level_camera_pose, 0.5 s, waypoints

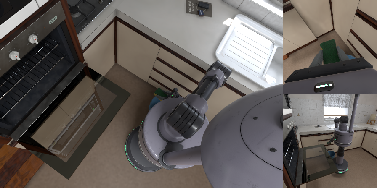R 308 1266 496, -45 73 51, 76 1 65, 51. Camera 1939, 12 93 36, 99 -13 0
R577816374455573551576501565051

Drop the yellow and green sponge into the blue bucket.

R598837378471574561590500543049
